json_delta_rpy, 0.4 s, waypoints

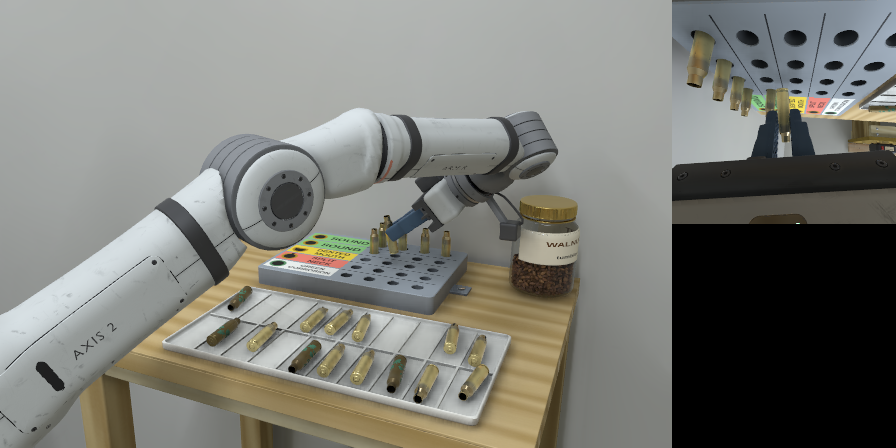R 688 249 78, -38 68 -63, -80 -58 -15, 12. Camera 208 -501 355, 43 86 -29, 89 -45 0

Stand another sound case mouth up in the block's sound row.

{"arm": {"position": {"x": 18.8, "y": 12.7, "z": -9.9}, "rotation": {"roll": 2.5, "pitch": 12.0, "yaw": -8.7}, "grip": 0.08}}
